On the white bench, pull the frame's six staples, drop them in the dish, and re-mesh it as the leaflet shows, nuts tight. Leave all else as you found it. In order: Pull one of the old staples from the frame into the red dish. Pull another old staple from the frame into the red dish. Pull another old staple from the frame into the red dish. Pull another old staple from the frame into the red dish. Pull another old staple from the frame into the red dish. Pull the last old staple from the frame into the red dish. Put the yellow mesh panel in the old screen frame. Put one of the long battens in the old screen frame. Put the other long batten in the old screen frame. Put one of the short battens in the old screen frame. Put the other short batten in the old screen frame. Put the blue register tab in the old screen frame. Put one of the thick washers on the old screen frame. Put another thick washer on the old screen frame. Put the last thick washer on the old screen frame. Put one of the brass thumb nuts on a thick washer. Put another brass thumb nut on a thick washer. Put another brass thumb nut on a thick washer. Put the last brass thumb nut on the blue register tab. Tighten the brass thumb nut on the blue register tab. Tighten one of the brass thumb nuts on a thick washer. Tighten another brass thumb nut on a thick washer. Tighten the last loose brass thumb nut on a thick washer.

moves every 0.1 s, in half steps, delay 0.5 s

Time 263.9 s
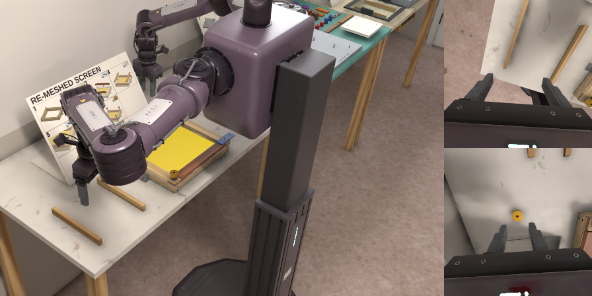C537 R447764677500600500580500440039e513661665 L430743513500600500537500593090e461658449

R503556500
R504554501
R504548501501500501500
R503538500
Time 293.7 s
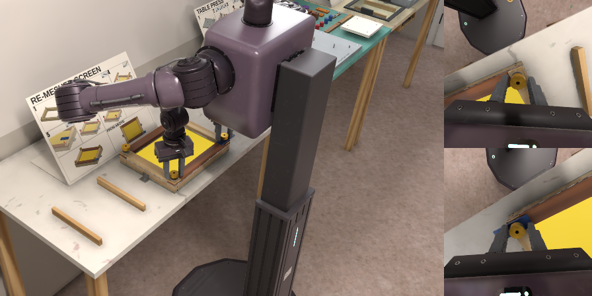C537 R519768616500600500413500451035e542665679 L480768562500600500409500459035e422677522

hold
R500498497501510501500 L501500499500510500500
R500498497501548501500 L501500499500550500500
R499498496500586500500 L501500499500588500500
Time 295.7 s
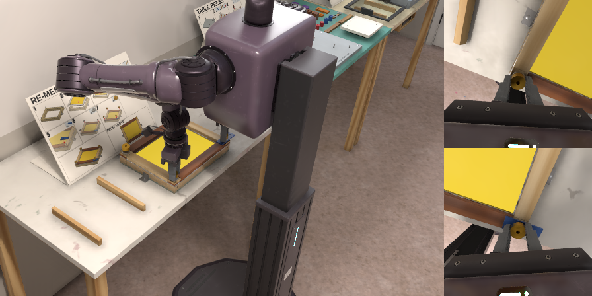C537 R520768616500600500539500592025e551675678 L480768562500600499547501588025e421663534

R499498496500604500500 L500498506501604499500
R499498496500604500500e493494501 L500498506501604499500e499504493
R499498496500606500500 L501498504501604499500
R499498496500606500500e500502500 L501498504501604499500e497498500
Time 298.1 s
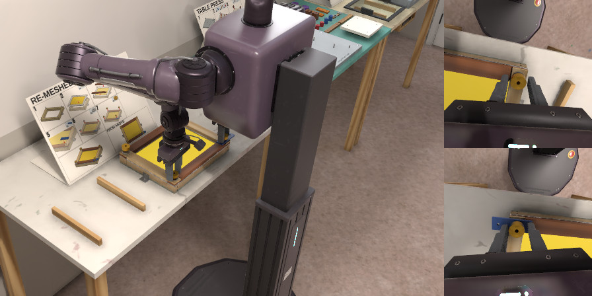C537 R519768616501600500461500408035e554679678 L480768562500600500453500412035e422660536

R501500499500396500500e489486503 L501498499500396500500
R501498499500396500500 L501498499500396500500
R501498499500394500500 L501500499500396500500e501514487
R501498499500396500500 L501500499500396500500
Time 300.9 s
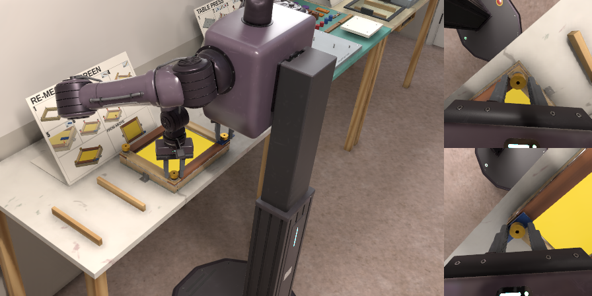C537 R519768616500600500408500460035e539663678 L480768562500600500406500466035e422676523

hold
hold
hold
hold
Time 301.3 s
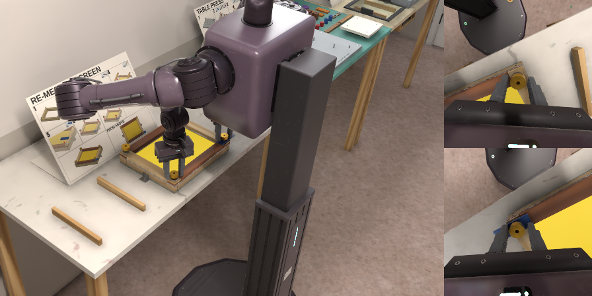C537 R519768616500600500412500452035e539663678 L480768562500600500409500459035e422676523

R499500496500528500500 L501500499500528500500
R499500496500572500500 L501500499500572500500
R499500496500598500500 L501500499500596500500e496482513
R499500496500604500500 L500498500500604500500
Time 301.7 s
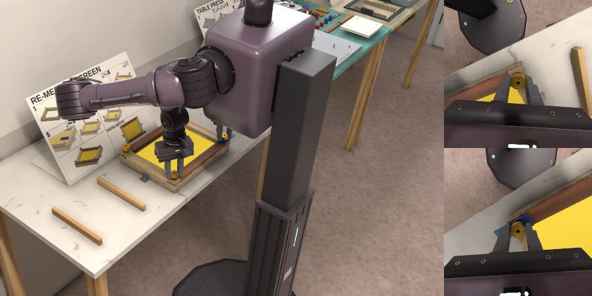C537 R520768616500600500412500453026e540663678 L480767562500600500409500459026e422676523

R499500496500606500500 L500498500500604500500
R499500496500606500500 L500498500500604500500e496480516
R499500496501606501500 L500498500500604500500
R499500496501606501500 L500498500500604500500
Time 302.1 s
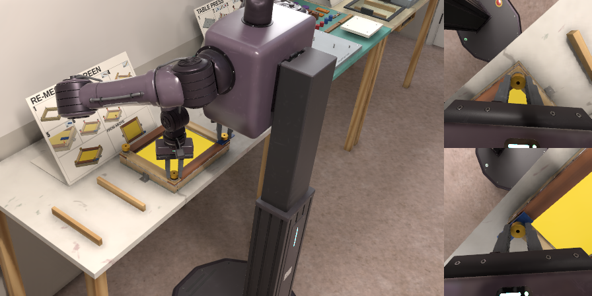C537 R520768616501600500400501496025e542665679 L480768562500600500400500504025e422674524

R499500496500606500500 L500498500501604499500e497472514
R499500496499606501500 L499498501501604499500
R499500496500606503500e511510500 L499498501500604500500
R497500497500606500500 L499498501501604501500
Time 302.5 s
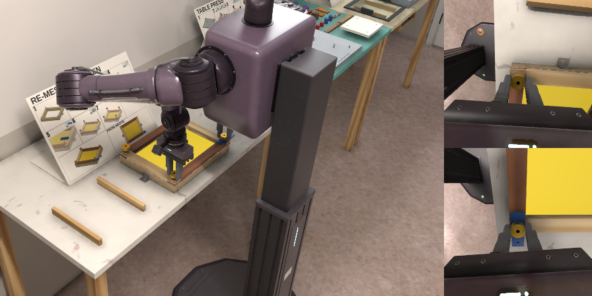C537 R520768616501600500428500569025e545669679 L480768562500600499433500575025e421671528

R497498497500606500500 L499498501501606501500
R497498497501606501500 L499498501500604500500e504476521
R497498497501606501500 L499498501500604500500e500484511
R497498497500606500500 L499498504501604501500e499498501
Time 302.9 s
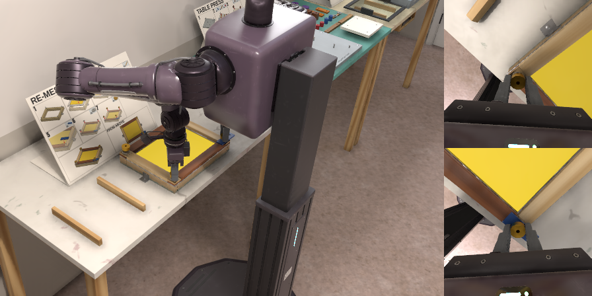C537 R520768616500600500499500600025e548672679 L480768562500600499508501600025e421666532

R497498497500606500500 L499498504503604500500
R497498497500606500500 L499498504501604499500e500500494
R497498497500606500500 L500498503501604499500
R497498497501606501500e504508499 L500498503503604500500e499498499
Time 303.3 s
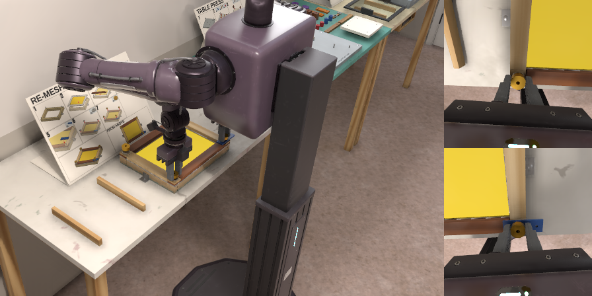C537 R520768616500600500572500570025e551675678 L480768562500600499577501563025e421662535

R499498499500606500500 L501498504503604500500e500504494
R500498497500606500500e497500500 L501498504501604499500
R500498497500606500500e489492500 L501498504501604499500e499498496
R500498497500606500500 L501498504501604499500
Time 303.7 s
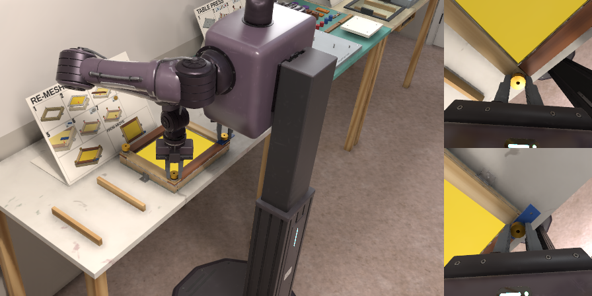C537 R520768616500600500600500497025e553678678 L480768562500600499599500488025e421661535

R500498497500578500500 L503498503501576499500e497492500
R500498497500536500500 L503498503501534499500
hold
hold
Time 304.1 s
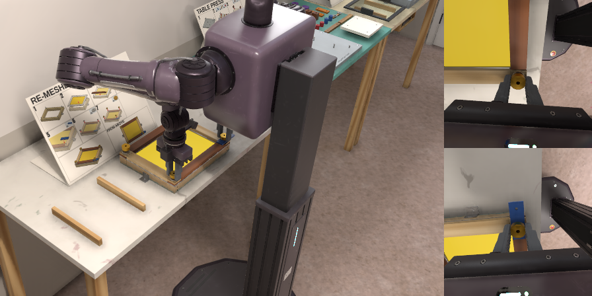C537 R520768616500600500567500425025e553677678 L480768562499600499560500420025e421661535

R500498497500544500500e494498500 L503498503501544499500e497510486
R500498497500590500500e489488503 L503498503501588499500
R500498497500606500500 L503498503501602499500e501490504
R500498497500598500500 L503498503500598500500
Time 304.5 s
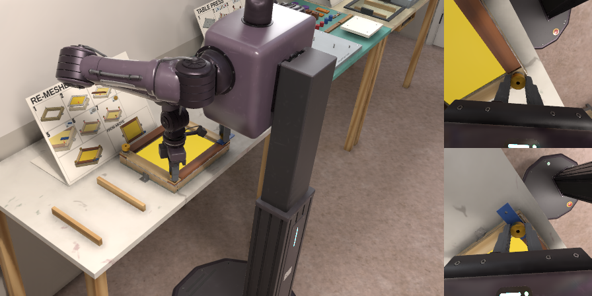C537 R520768616500600500536500407025e554678678 L480768562500600500529500404025e421660536

R500498497500560500500 L501498501500560500500
R500498497500522500500 L503498500501520499500
hold
hold
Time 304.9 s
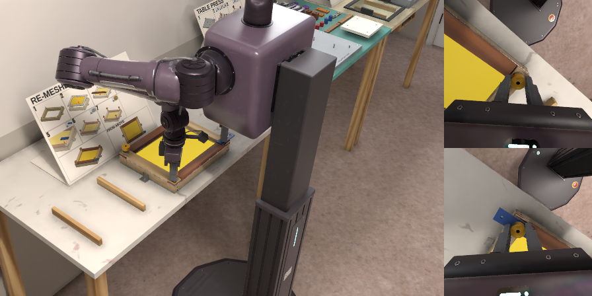C537 R520768616500600500483500402025e553677678 L480768562500600500476500403025e421660536

R500498497500500500510 L503498500500498500510
hold
L503498500501500499500
hold
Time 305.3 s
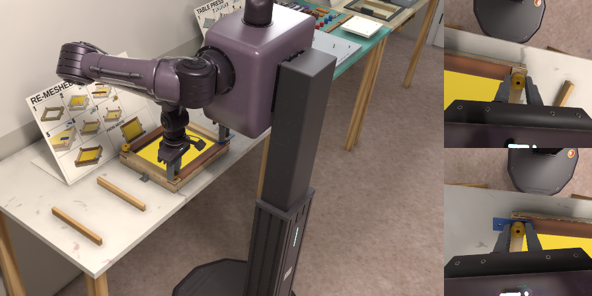C537 R520768616500600500457500410025e554678678 L480768562500600500451500413025e422659537

R500498497
L501498499
R501500499500492500500 L501498499500492500500
R501500499500454500500 L501500499500454500500
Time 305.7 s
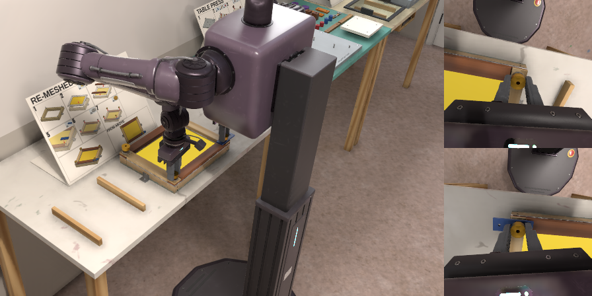C537 R519768616500600500456500410031e554678678 L480768562500600500451500413031e422659537

R501498499501416501500e489486503 L501500499500416500500
R501498499501400501500 L500500497500400500500
R500498500500396500500 L500500497500396500500
R501500499500394500500 L500498497500394500500
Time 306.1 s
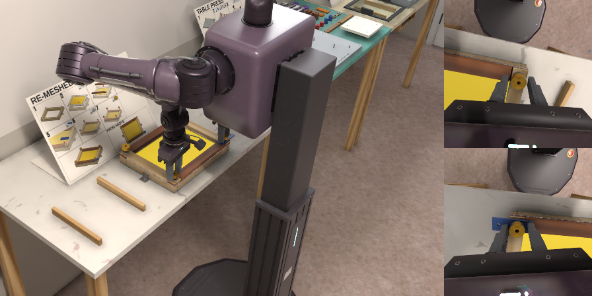C537 R519768616500600500459500409035e553678678 L480767563500600500453500412035e422659537

R501500499500396500500e487486502 L501498499500396500500
R501498499500396500500 L503500500500396500500
R500498497501394501500 L501500499500396500500e503516489
R501500499500394500500 L501498499500396500500
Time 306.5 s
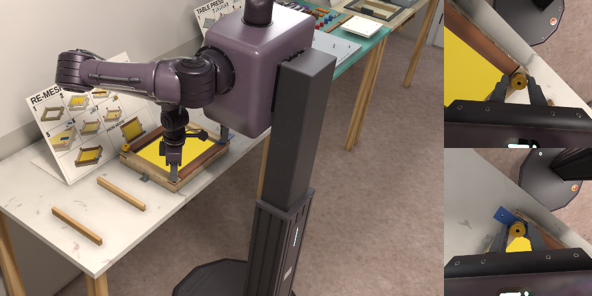C537 R519768616500600500529500404035e552676678 L480768562500600500523500403035e421664533

R501500499500396500500 L501498499500396500500
R501498499500396500500e486484500 L501500499500396503500
R501498499501396501500 L501500499499396501500
R501498499501396501500 L501500499500396500500
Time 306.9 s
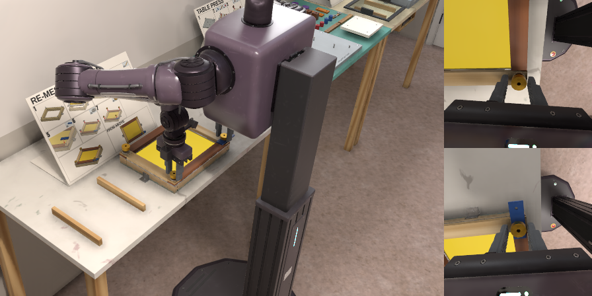C537 R519768616500600500589500455035e549673679 L480768563500600500586500449035e421668529

R501500499500396500500e486482500 L501500499501394501500
R500500497500396500500 L501500499500396500500
R501498499500396500500 L500498497500396500500e499492501
R501498499500396500500 L500498497500396500500e500488508
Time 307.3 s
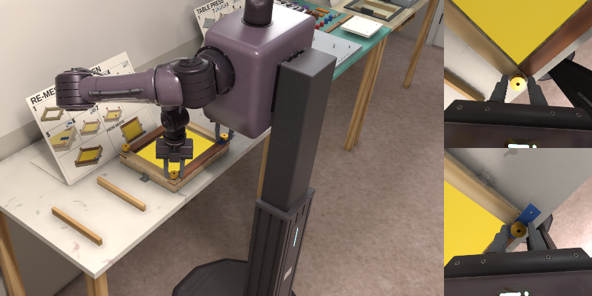C537 R519768616500600500594500534035e547671679 L480767563500600500596500527035e421673526

R501498499500396500500e497494503 L503498500500396500500
R501498499500396500500e504502501 L503500500500396500500e500496503
R501500499500394500500 L501500499500396500500e499492504
R501500499500396500500e500500500 L501500499500396500500
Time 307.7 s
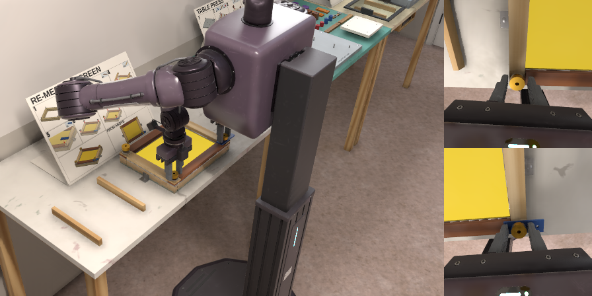C537 R519768616500600500541500591035e544667679 L480768562500600500547500588035e422675524

R500498497500396500500e507504501 L501498499500394500500e501502501
R501498499500396500500 L501498499500396500500e499492504
R503500500500394500500 L501500499500396500500
R501500499500396500500e504502501 L501500499500396500500e501508493
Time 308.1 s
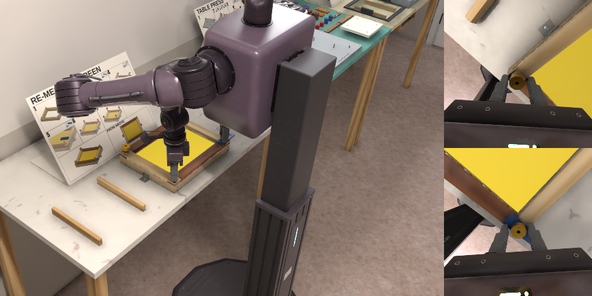C537 R519768616500600500462500593035e543666679 L480768563500600500469500595035e422674524

R500500497500396500500 L500500497500396500500e499494501
R501500499500394500500 L501498499500396500500
R501498499500402500500 L501498499500402500500e501506496
R501498499500440500500 L503500497500440500500
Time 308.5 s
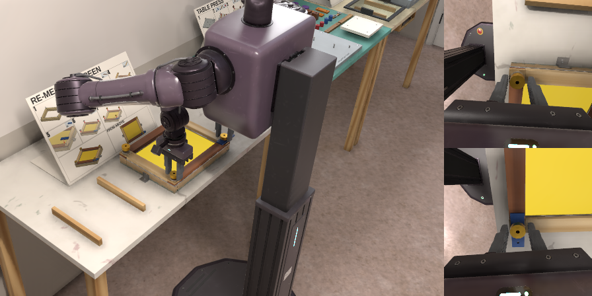C537 R519768616500600500407500536035e542665679 L480767563500600500410500544035e422675523

L501500499500480500500
R503500497500498500500
R503500497500500500465 L501498499500500500465
hold
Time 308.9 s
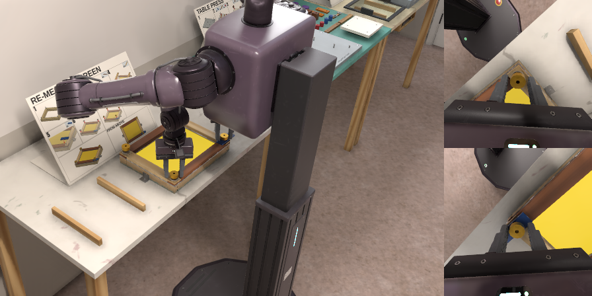C537 R519768616500600500408500460035e541665678 L480767563500600500406500467035e422676523

hold
hold
hold
hold
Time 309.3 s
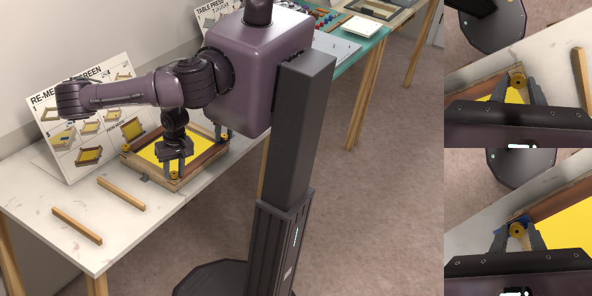C537 R519768616500600500412500452035e540664678 L480768562500600500409500459035e422676523

R499498499500508500500 L501500499500506500500
R499498499500540500500 L501500499500540500500
R500498497500572500500 L501500499500574500500
R499498496499588501500 L501500499500588500500
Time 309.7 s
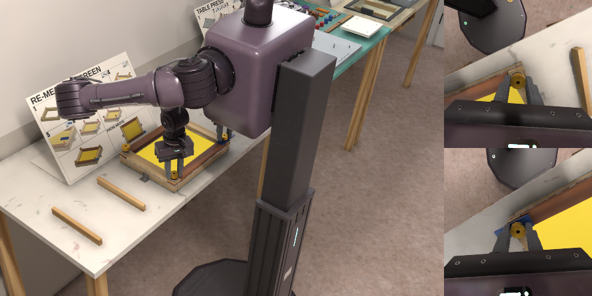C537 R520768616500600500412501452026e540664678 L480767562500600500409500459026e422676523

R499498496501590501500 L501500499500590500500e497480514
R499498496501590501500 L501500499500590500500
R499498496499592501500 L500500500500590500500
R499498496499592501500 L499498499500590500500
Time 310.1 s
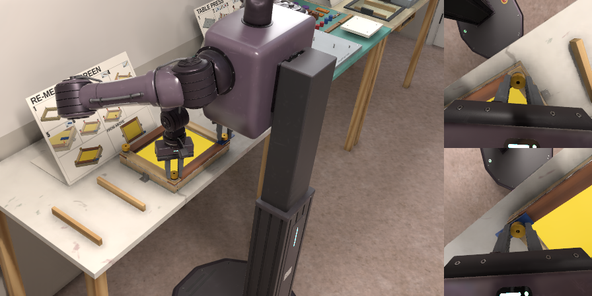C537 R520768616501600500402501479025e542666679 L480767562500600500401500487025e422675524

R499498496499590501500 L499498499500590500500e497478514
R499498496500590500500 L499498499500590500500
R499498496500584500500e506506500 L499498499500584500500
R499498496500552500500 L497498500500552500500
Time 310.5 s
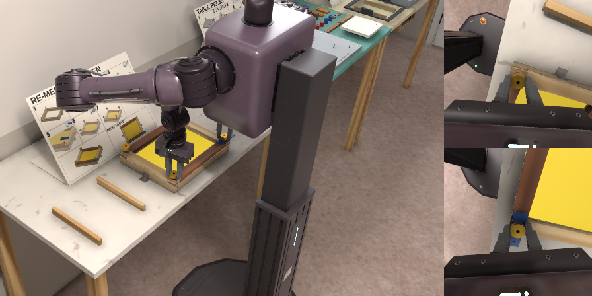C537 R520768616501600500412501547025e545669679 L480768562500600500416500554025e421672527

hold
hold
R499498496500500500500
hold
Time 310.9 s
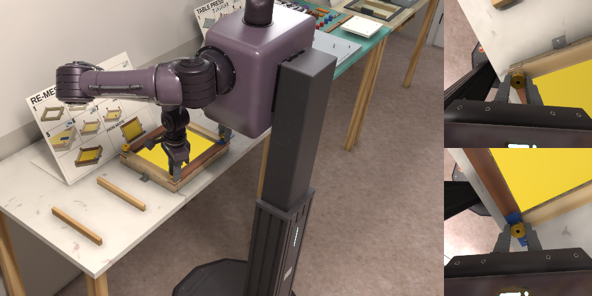C537 R520768616500600500461500592025e548671679 L480768562500600500468500595025e421668530

hold
R499498496500538500500 L497498500500538500500
R499498496500576500500 L497498500500576500500
R499498496501588501500 L499498501501588501500e500476520
R497498497501590501500 L499498501501590501500
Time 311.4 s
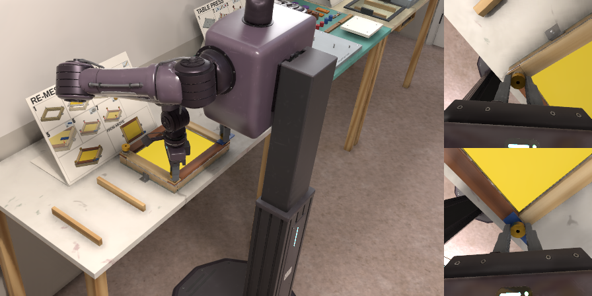C537 R520768616500600500469500595025e548672679 L480768562500600500476500597025e421667530

R497498497500590500500 L497498503501590501500
R497498497500590500500e506508500 L497498503501590501500
R497498497500590500500 L497498503501590501500e497500497
R497498497500590500500 L499498504503590500500
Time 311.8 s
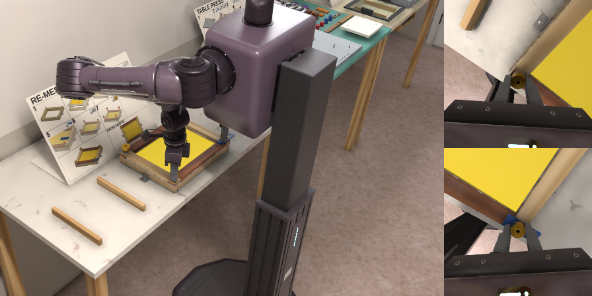C537 R520768616500600500514500599025e550673679 L480768562500600499522501598025e421665532

R497498497501590501500 L499498504501590499500
R497498497501586501500 L499498504500584500500e500500500
R497498497500552500500 L499498504503552500500
R497498497500516500500 L499498504503518500500
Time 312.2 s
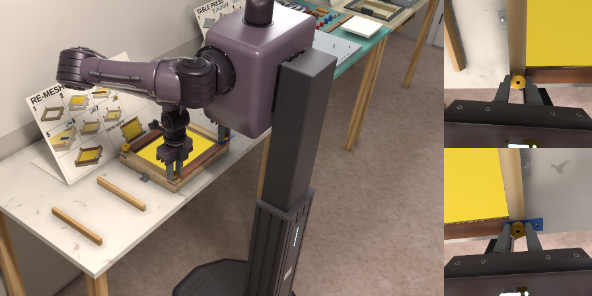C537 R520768616500600500574500567025e551676678 L480768562500600499579501561025e421662534

hold
hold
R497498497500540500500 L501498504503538500500
R497498497500580500500e500502500 L501498504503578500500e499494507
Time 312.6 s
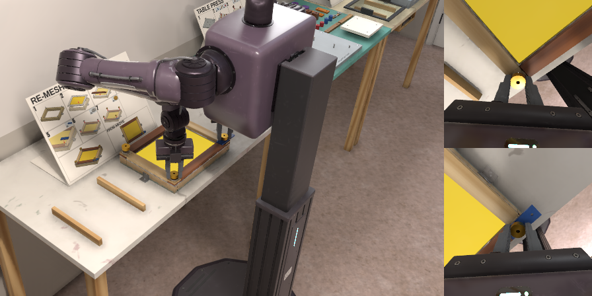C537 R520768616500600500599500516025e553678678 L480768562500600499600500508025e421662534

R499498499500592500500 L501498504503590500500e500504494
R500498497500594500500e493492501 L501498504501592499500
R500498497500594500500 L501498504501592499500e501494501
R500498497500592500500e497500500 L501498504501592499500e498506490
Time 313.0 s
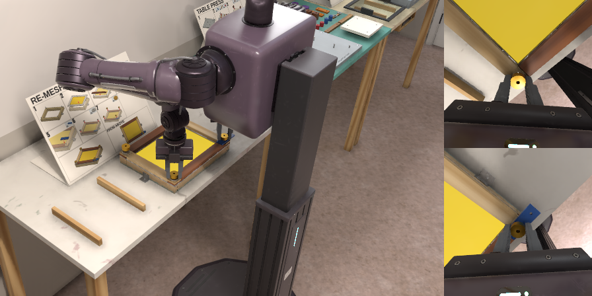C537 R520768616500600500600500502025e554678678 L480768562500600499600500494025e421661535

R500496497500594500500 L501498504501592499500
R499496496500594500500e494498500 L503498503501592499500e499500496
R500496497500594500500e489490503 L503498503501592499500e500502492
R500496497500594500500 L503498503501592499500
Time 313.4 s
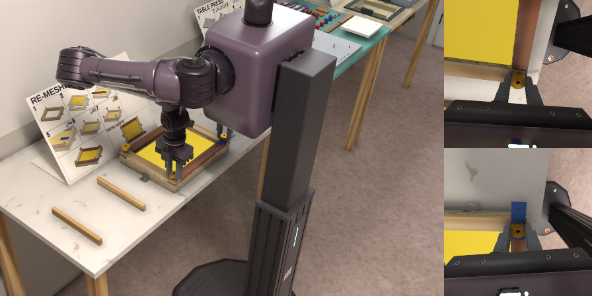C537 R520768616500600500577500436025e553678678 L480768562500600499572500431025e421661536

R500496497500594500500 L503498503501592499500
R500496497501588501500 L504498501500586500500
R500496497501556501500 L503498500500554500500
R500498497500522500500
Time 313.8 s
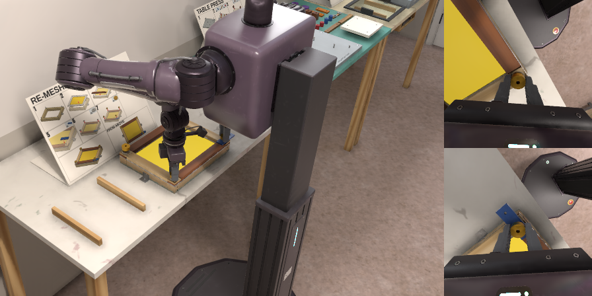C537 R520768616500600500516500401025e553678678 L480768562500600500510500400025e421662535

L503498500
hold
L503498500501500499510
hold
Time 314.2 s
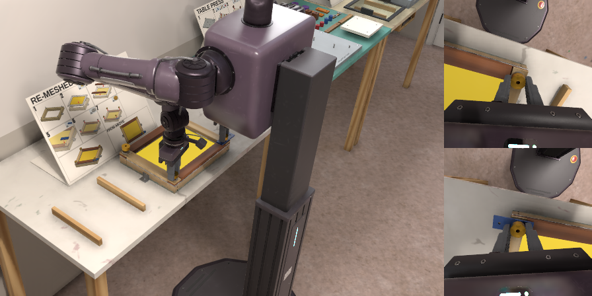C537 R519768616500600501459501409027e554679678 L480768562500600500453500412025e422658538

L503498500500498500500
hold
hold
hold
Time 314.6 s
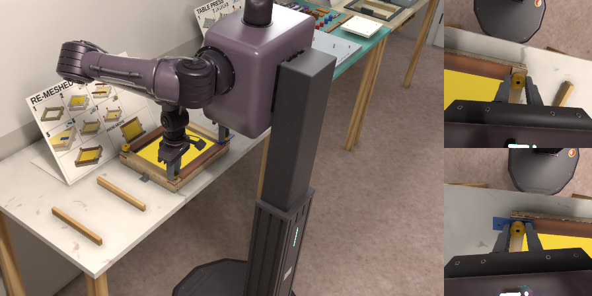C537 R519768616500600501457501410027e554680678 L480768562500600500452500412025e422658538

L500498497500492500500
L500498497500458500500
R501498496 L501500499500420500500
L501500499500404500500
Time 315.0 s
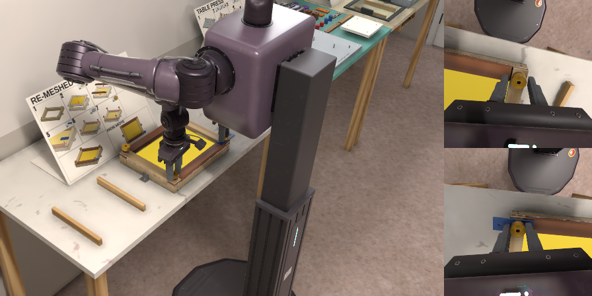C537 R519768616500600500457501410027e554680678 L480768563500600500452500412035e422658538

L501500496501400501500
L501500496501400501500
L501498499500400500500
L501498499500400500500
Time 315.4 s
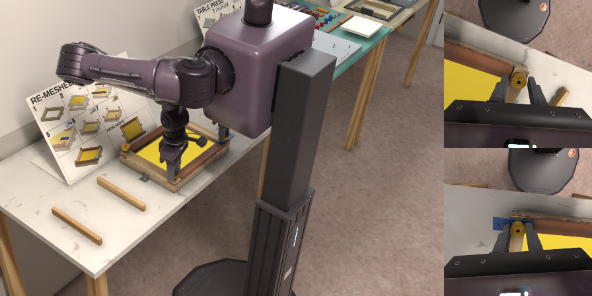C537 R519768616500600500457501410027e554680678 L480767563500600500482500402035e421661536

L500500497500402500500
L500500497500402500500
L503500497501400501500e500514489
L501500499501400501500
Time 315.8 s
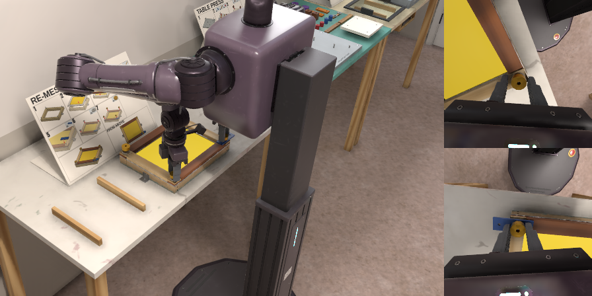C537 R519768616500600501457501410027e554680678 L480767563500600500556500417035e421666531

L501498499500402500500
L500498497500400500500
L501500496500400500500
L500500497500402500500
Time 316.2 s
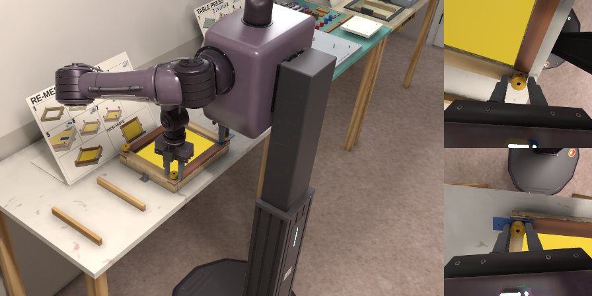C537 R519768616500600501457501410027e554679677 L480768563500600500598500480035e421670528

L501500499501402501500e501506496
L501500499501400501500e499490510
L501498499500408500500
L501498499500444500500
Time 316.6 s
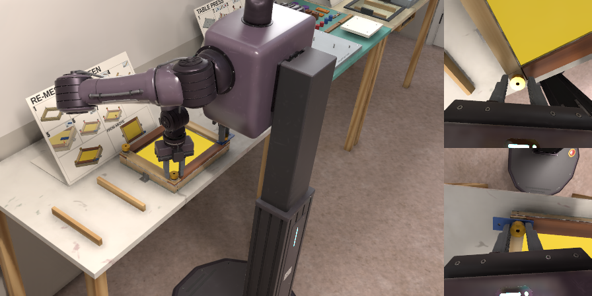C537 R519768616500600501457501410027e554679677 L480767562500600500585500553035e422674524

L501500496500480500500
L501500496
L500500497500500500465
hold
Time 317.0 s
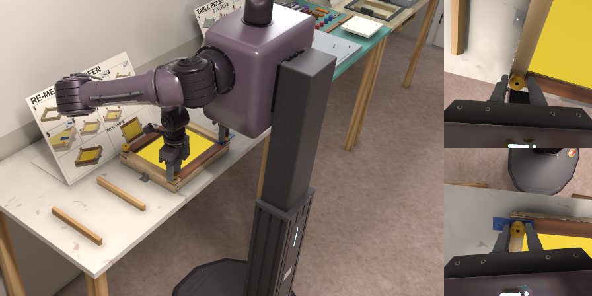C537 R519768616500600501457501410027e554680677 L480767563500600500526500596035e422675524

hold
hold
hold
hold
L503498500500508500500
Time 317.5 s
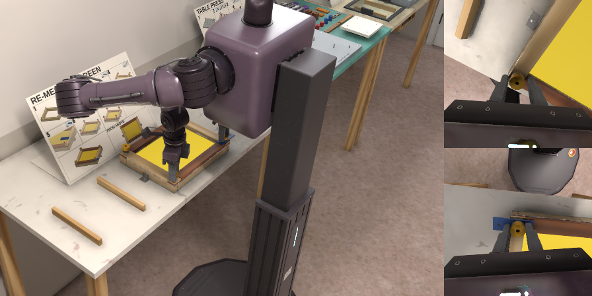C537 R519768616500600501457501410027e554680678 L480768563500600500517500598035e422675523

L503498500500540500500
L503498500500572500500e496482513
L503498500500588500500
L503498500500590500500
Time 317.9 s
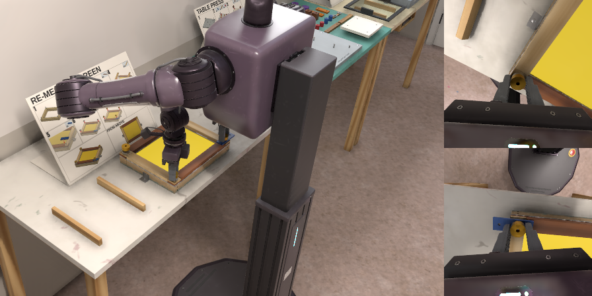C537 R519768616500600501457501410027e554680678 L480768562500600500518500598027e422675523

L503498500500590500500
L503498500500590500500e496480516
Re497494503 L501498499500592500500
L501498499500592500500
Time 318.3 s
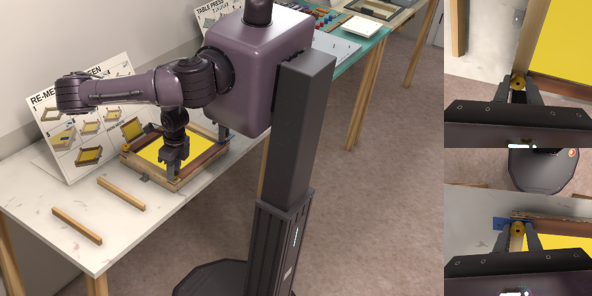C537 R519768616500600501457501410027e554679677 L480768562500600500560501580027e421673526

L500498500500590500500
L500498500500584500500
L500498500501552499500
hold
